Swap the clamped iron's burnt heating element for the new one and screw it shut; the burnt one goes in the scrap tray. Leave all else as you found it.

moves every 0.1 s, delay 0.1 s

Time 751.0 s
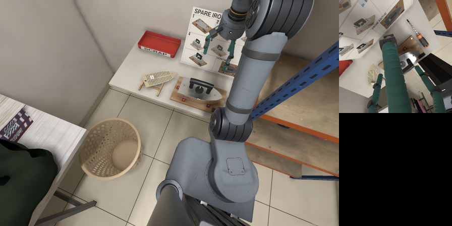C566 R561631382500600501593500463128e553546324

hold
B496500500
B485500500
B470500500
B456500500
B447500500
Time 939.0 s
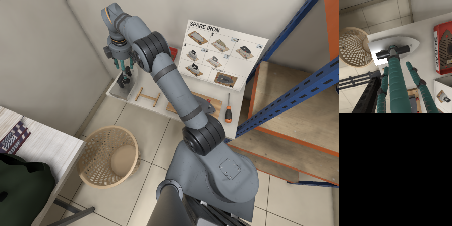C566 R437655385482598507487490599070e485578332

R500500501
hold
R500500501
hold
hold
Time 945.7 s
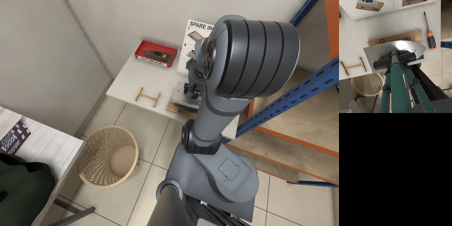C566 R534647345507598520598490515039e523536285

R506509496e499502505
R503505497
hold
hold
hold
R500502501500501500500
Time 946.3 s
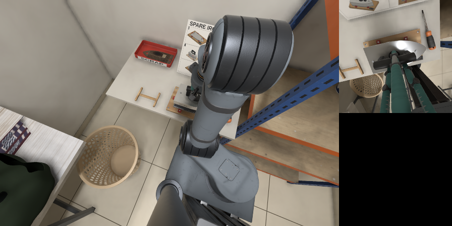C566 R536650343508598520598489514039e523537287

R500505501
R500507501
R500508500
R500508499e496504506
R500507500
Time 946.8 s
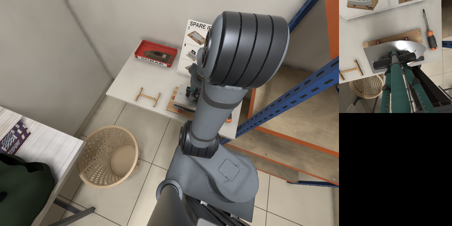C566 R536654344508598519599489513039e523538291

R499504499
R500502500
R500501500
hold
hold
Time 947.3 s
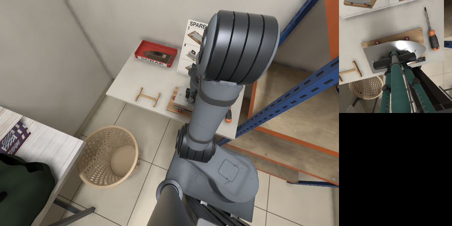C566 R536657344508598519599489513039e522539293

hold
R500500500
R500501500
R500502500e497503500
R500503499e497504500
R500503499e498503501
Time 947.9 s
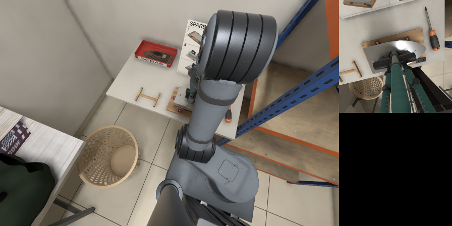C566 R536657344508598519599490513039e522539293

R501502500e499502501
R500502500e499502501
Re499502500
R500500500
R500499500
